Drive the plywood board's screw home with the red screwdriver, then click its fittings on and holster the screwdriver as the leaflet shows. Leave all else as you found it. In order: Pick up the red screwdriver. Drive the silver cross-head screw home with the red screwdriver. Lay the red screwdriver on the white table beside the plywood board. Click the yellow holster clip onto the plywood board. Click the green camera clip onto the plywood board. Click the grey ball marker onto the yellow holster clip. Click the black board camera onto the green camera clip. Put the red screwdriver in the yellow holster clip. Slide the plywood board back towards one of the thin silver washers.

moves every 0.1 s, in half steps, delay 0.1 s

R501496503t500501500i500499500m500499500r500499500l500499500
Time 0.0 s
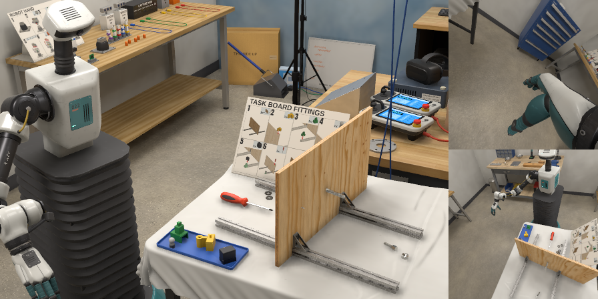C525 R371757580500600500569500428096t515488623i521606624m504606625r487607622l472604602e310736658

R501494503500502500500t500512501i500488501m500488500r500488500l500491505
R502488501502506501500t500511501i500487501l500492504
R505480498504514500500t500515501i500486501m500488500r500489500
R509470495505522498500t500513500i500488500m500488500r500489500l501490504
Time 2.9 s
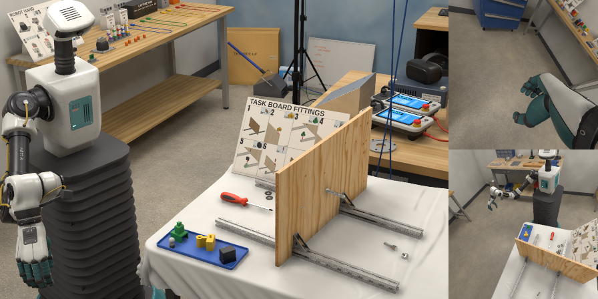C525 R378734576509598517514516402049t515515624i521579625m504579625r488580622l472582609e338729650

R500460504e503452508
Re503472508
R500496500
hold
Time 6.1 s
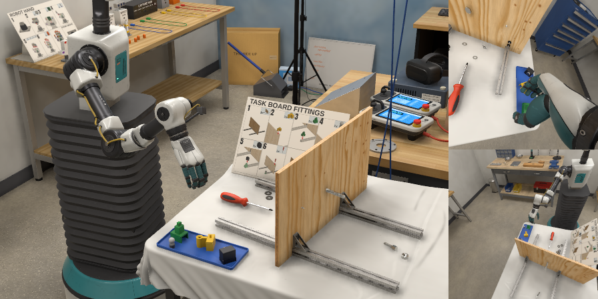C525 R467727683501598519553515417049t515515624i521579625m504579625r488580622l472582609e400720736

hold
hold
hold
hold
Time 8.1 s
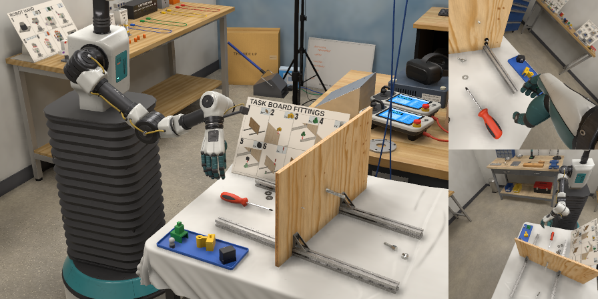C525 R489734706512599502481505402049t515515624i521579625m504579625r488580622l472582609e425720767

R538510545494540499500
R537508544494538499500
R532508540494534499500
R526506530496526498500
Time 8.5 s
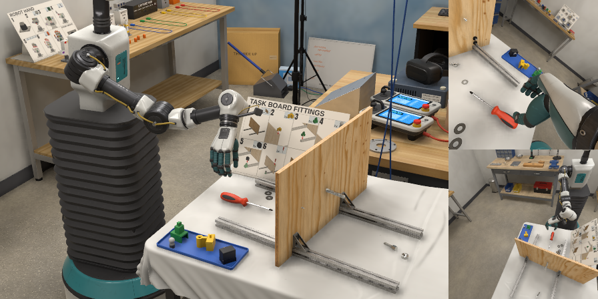C525 R496737714512599495457501410049t515515624i521579625m504579625r488580622l472582609e432714774

R517502521498518499500
R508498511
R501498507500504500500
hold
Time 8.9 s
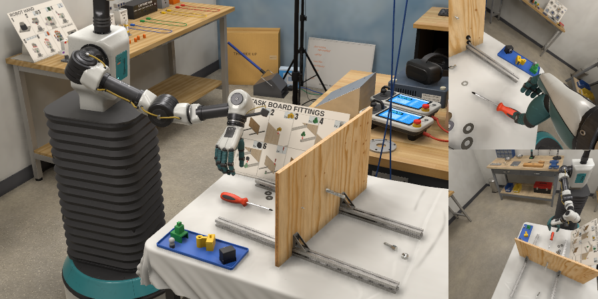C525 R499738717511599493447500415049t515515624i521579625m504579625r488580622l472582609e436708776

hold
hold
R500506500
R503518499
R504534497
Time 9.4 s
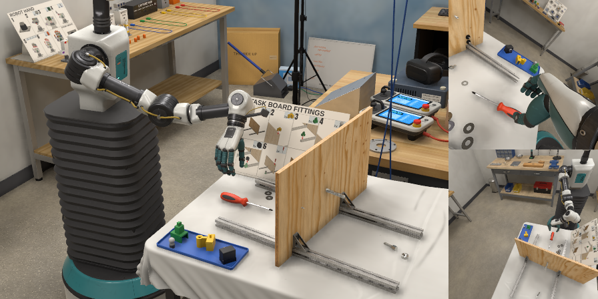C525 R499739717512599493447500415049t515515624i521579625m504579625r488580622l472582609e436708776

R504542495
R504540497
R503532499500502500500
R500514500
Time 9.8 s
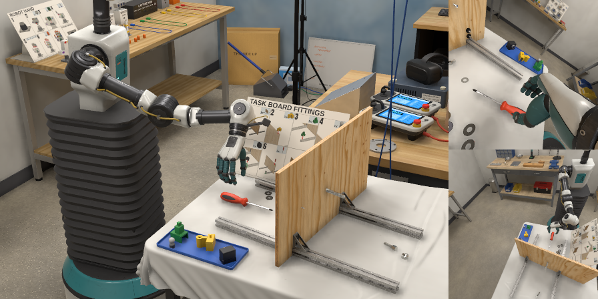C525 R500747716511599493447500415049t515515624i521579625m504579625r488580622l472582609e435708775

hold
hold
R498498504
hold
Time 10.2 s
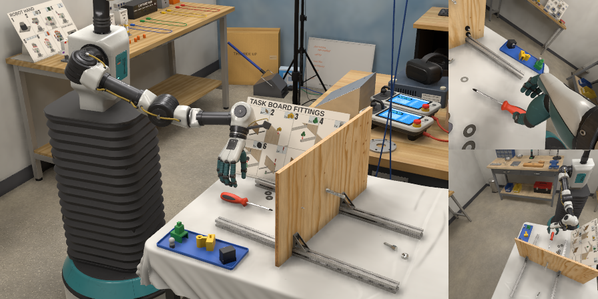C525 R501749716511599493446500416049t515515624i521579625m504579625r488580622l472582609e436707775

R498502504
R499512502
R499530502
R499550502
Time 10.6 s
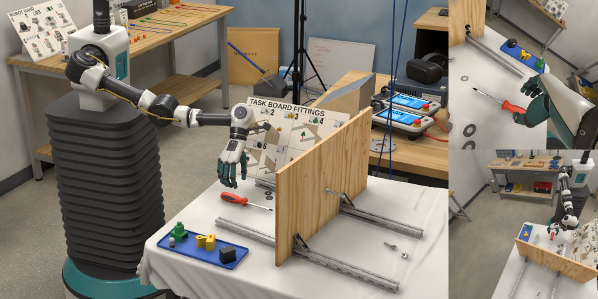C525 R501750716511599493446500416049t515515624i521579625m504579625r488580622l472582609e436707775

R499560502
R496562503
R496552503499500497500
R498542504
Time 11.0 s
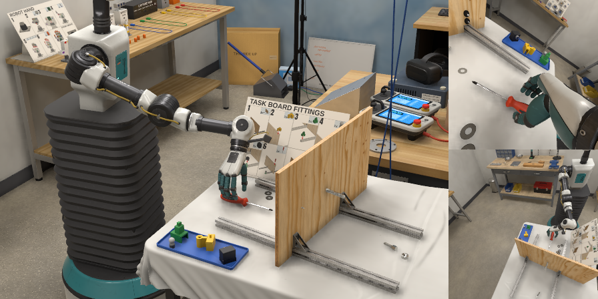C525 R501762716511599493446500416049t515515624i521579625m504579625r488580622l472582609e436707774

R498530504
R499518502
R496508503
hold
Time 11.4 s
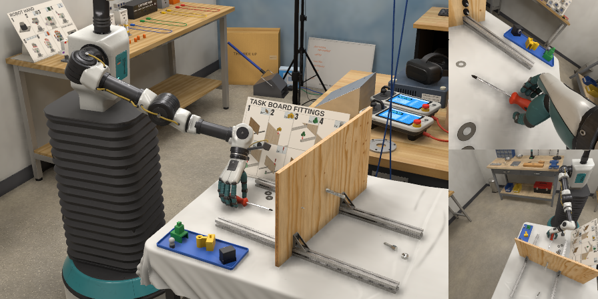C525 R501769716512599492446500416049t515515624i521579625m504579625r488580622l472582609e436706774

hold
hold
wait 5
R496494503t500505500i500495500m500496500r500495500l500496500
R496492503
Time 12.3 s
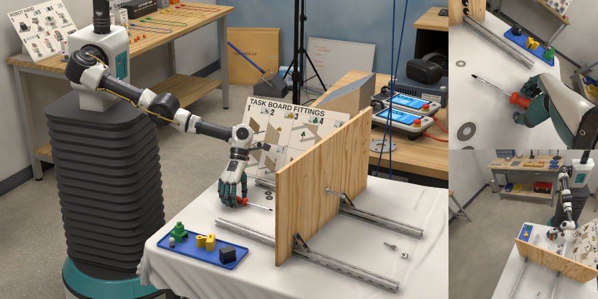C525 R501769716512599493446500416049t515515624i521579625m504579625r488580622l472582609e436706774

Rr500495500l500496500
Rt500504500i500496500m500496500r500495500l500496500
Ri500496500r500495500l500496500
Rt500503500i500496500m500496500r500495500l500496500
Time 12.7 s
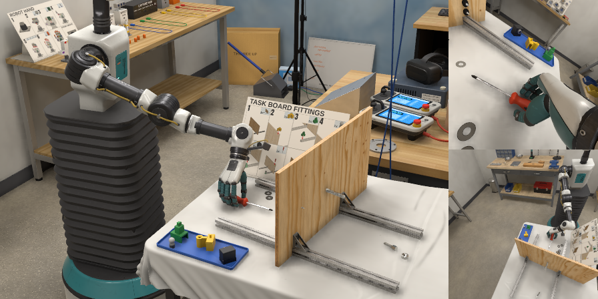C525 R501768716512599493446500416038t515520624i521573625m504574625r488573622l472576609e436706774

Rt500503500i500496500m500496500r500495500l500495500
Rt500503500i500496500r500495500l500495500
Rt500503500i500496500m500496500r500495500l500495500
Rt500503500i500496500m500496500r500494500l500495500
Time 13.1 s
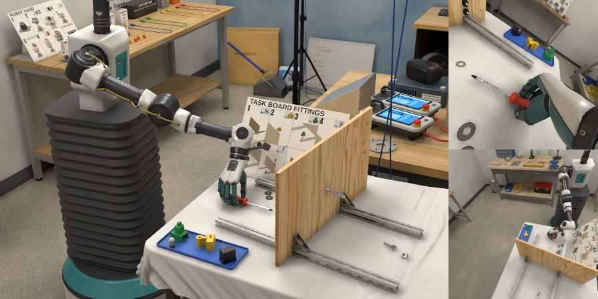C525 R501768716512599493446500416030t515524624i521568625m504569625r488567622l472570609e436706774

Rt500504500i500496500r500494500l500495500
Ri500496500m500496500r500494500l500494500
Rt500499500i500496500m500496501r500499500l500494500
Ri500496500l500494500
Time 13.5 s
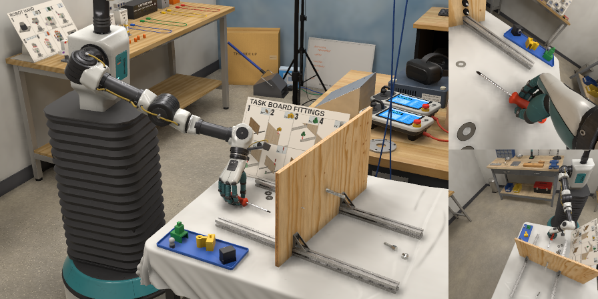C525 R501768716512599493446500416023t516526624i521563625m504565625r487561622l472564609e436706774

Ri501500500m500496500l501494500
Ri500501500m500495500l501494500
R498492504m500495500l500494500
R498488504t500501500i499500500m500499500r500499500l500497500
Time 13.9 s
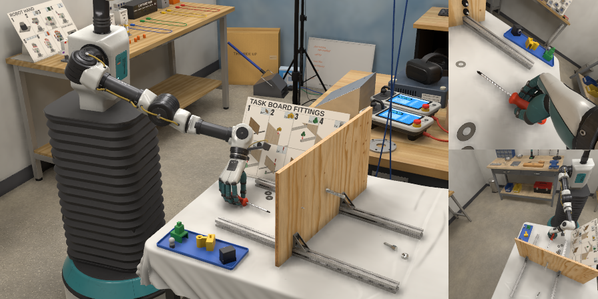C525 R501768716512599493446500416022t516524624i521563625m504560626r487562622l473557610e436706774

R498482504t501518496i499491498m500497498r500497499l500503500
R496476503t503534488i499483494m500494496r500495498
R496472503t504542481i499478491m501489494r501494498l500503500
R496472503i500478490m501487493
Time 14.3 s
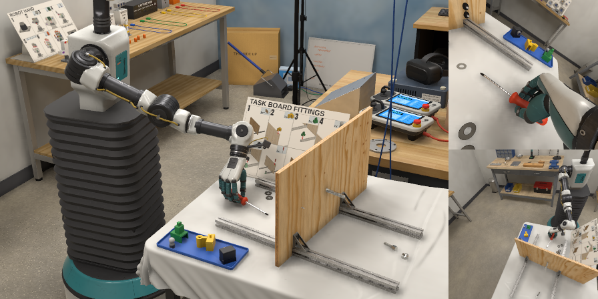C525 R501766716512599493446500416018t516529624i520562625m504561625r487560621l472558610e435707774

R496476503t503540481i500475489m501485493l500498500
R499482502t503539481
R499488502i497477490m500486494r500495498l501496499
Rt503541480
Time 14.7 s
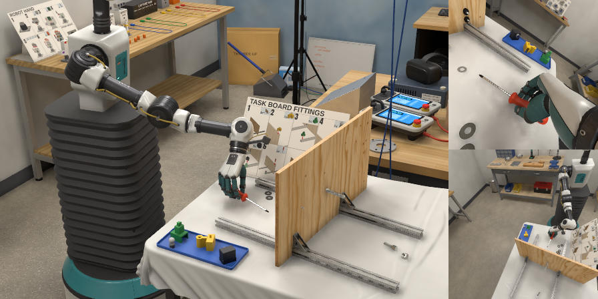C525 R501763716512599493446500416017t517528624i522560625m505559625r488559621l472558610e435709774

hold
Ri503475489r500499500
hold
R496492503
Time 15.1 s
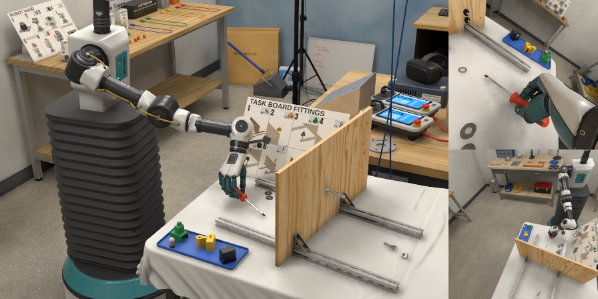C525 R501762716512599493446500416016t517529624i518561625m504559625r488556620l473555609e435708774

R496486503t501541480i497477490r500498499l500498499
R496476503
R498464504
R498456504i492482492m500490495l501495499
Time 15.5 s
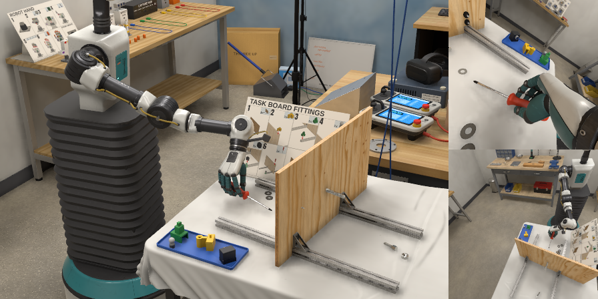C525 R501760716512599493446500416016t517526625i529557624m504557625r488558621l473558609e435709775

R499452502
R499458502
R499466502i495480491l503496499
R496480503
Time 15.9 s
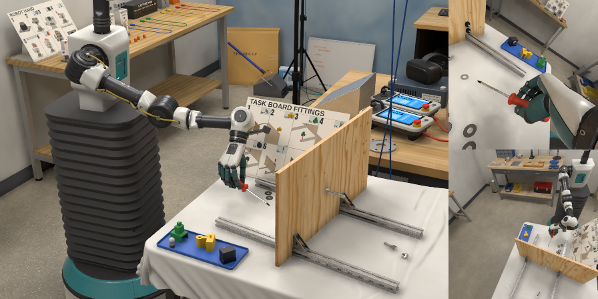C525 R501752716512599493446500416016t517528624i524559625m503558625r488557621l472556609e435708775

Ri496478490l504497499
hold
hold
R499494502
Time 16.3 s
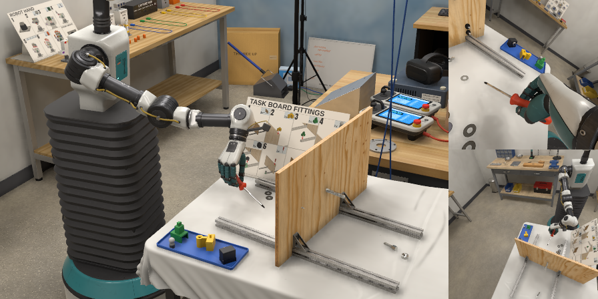C525 R501751716512599493446500416016t513529624i516560625m503558625r488556620l475554609e435708775

Rm502488494l500500499
hold
Rt506541480r500500501l499500500
R496488503
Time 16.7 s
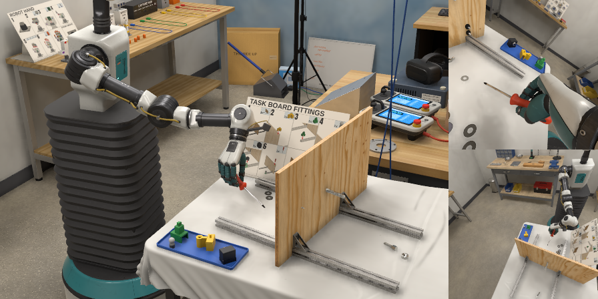C525 R501751716512599493446500416016t513529624i516560625m504558625r488556620l474555608e435708775

R497478501l499500500
R493464497504500495500m501489494r500496498l499499500
R486458487510502489500
R476464475516502481500
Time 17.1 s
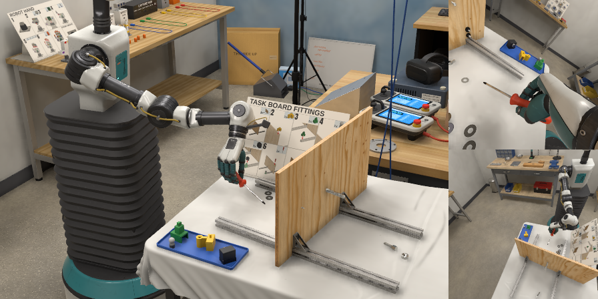C525 R500748715513599493446501416016t514529624i516560625m504558625r488556621l473555609e435708775

R468474465523504475500
R464480459527504471500
R463482456529504467500
R462484458527502466500
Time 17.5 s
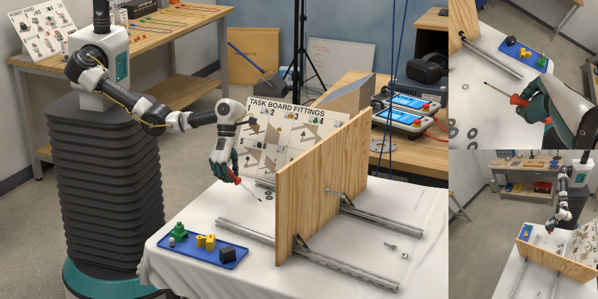C525 R495742708530595508446524419016t514529624i516561625m504558625r487555620l473555609e430714768

R462484458526502468500r501498500
R462484458528504469500
R462484458528504469500
R461486457529504467500
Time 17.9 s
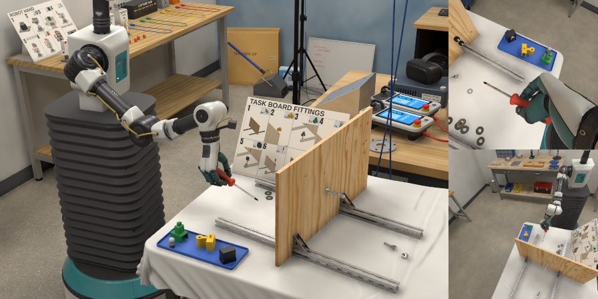C525 R489740701549584524452549427016t514529624i516561625m504558625r488556621l473555609e421719757

R462486458529502467500
R463486456529504467500i503476489r500497499
R464486459529504467500
R464488459529504467500
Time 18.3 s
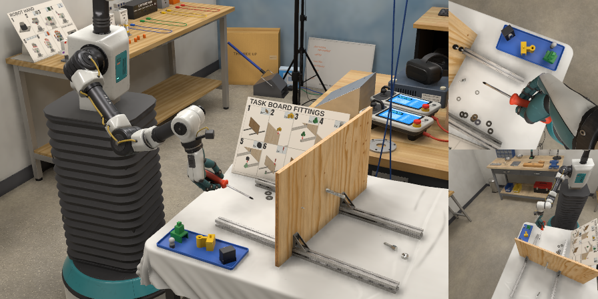C525 R483738693566566536463570439016t514529624i521560625m505558625r488556621l472555609e407721742

R464488459529502467500t505541480i497479491r500496498l500499499
R464488459529504467500
R464488459529504467500
R464490459529504467500
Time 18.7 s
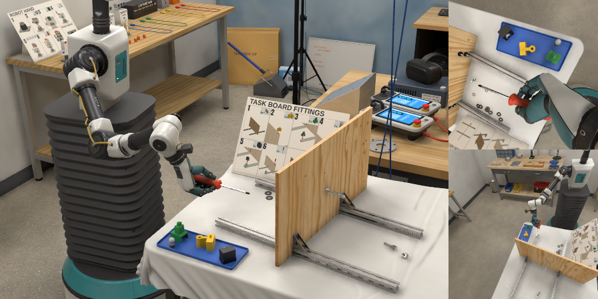C525 R478735686577546545477585453015t515528624i525559625m505558625r487556621l472557609e390719730

R464490459527504466500
R464488459527504466500
R464490459529506467500
R468490460528506469500
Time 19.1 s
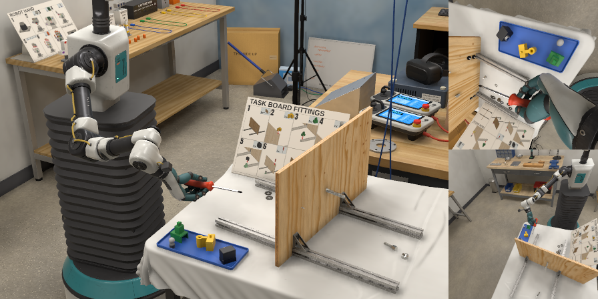C525 R472733677586516549498596472015t515529624i524559625m505558625r487556621l472557609e376715722

R471492464524504472500t506541480m500489495l501497499
R477490474517502477500
R484490483512502484500
hold
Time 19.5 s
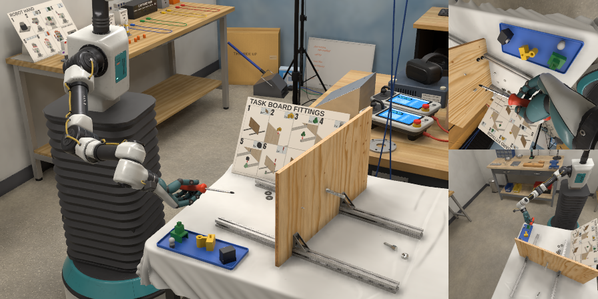C525 R467731670588494548514598487015t516529624i524560625m505558625r487556621l473556609e372710719

R496494500i495478490l501498500
hold
hold
hold
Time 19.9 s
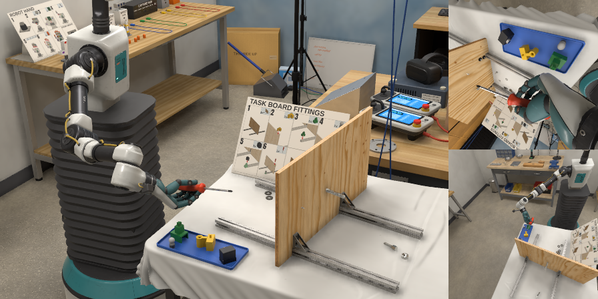C525 R467730670588492547516598488015t517528624i527559625m505558625r487556621l474558609e372709718

hold
hold
R499498506i492478489r501496498l500495498
hold
hold
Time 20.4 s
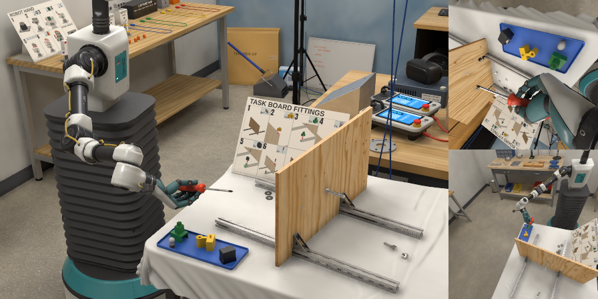C525 R467731670588492547516598488015t517529624i525559625m505558625r487555621l474556609e372709718

Rt505541480i495476489r501497499l501498500
hold
hold
B501500504
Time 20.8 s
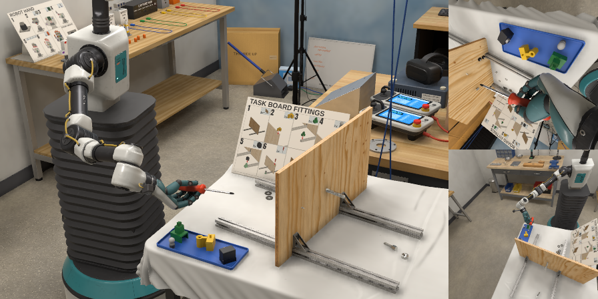C525 R467731670588492547516598488015t518529624i524560625m505558625r488555621l473555609e371709718

B504499514
Rt504540480i496474488l502498499 B509498529
B514497545
B518496559
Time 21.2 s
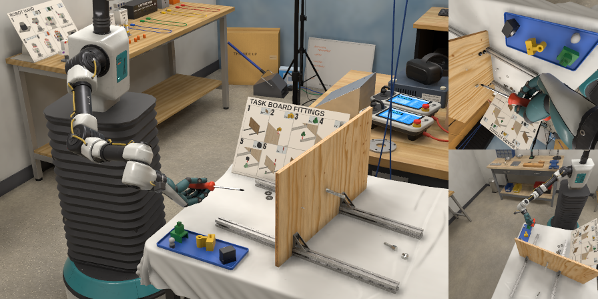C525 R477730674585492552516598489015t518530624i521561626m505558625r488554620l474554609e377709717

Rt503538481i501474488r500499500l498501500 B521496568
B523495573
B523495576
B523496575
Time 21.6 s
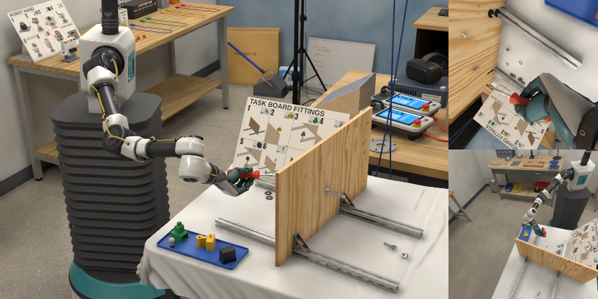C525 R514731693573492568518598493014t518531623i517562625m504558625r488553620l473554608e406710716

Rt501537482r500499500 B521496568
B518496560
B514497547
B510498532
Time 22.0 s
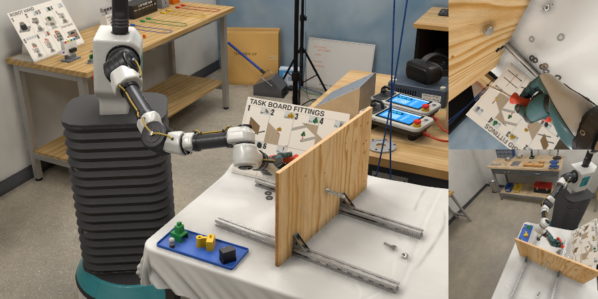C525 R546731718559492580519598496014t518531623i517562625m504558625r488553621l473555608e436710720

B505499515
Rt500537482i503473488r500499500
hold
hold
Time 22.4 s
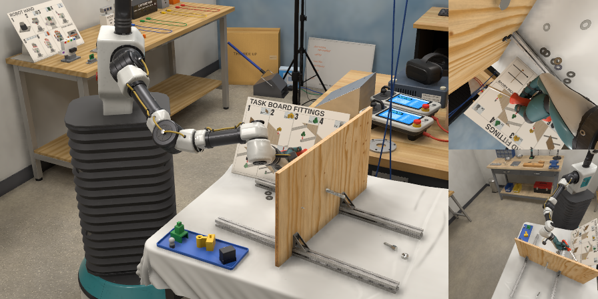C525 R552731724556492582519598497014t518531623i517562626m504558625r488553621l473555608e445709723

Rm500488494r500497499
hold
hold
hold
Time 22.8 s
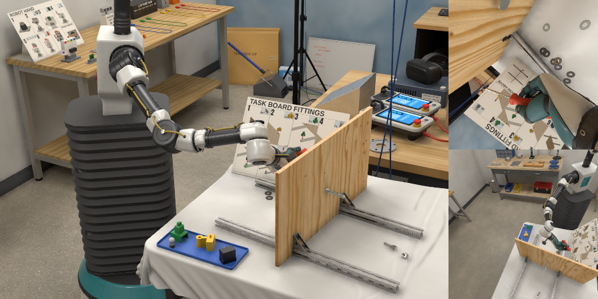C525 R552731724556492582519598497014t516531623i520562626m503558625r488553621l473555608e445709723

R484500501503500504500t501537482r500498499
R470506497506502505500
R444518491512504512500
R424528488518506518500
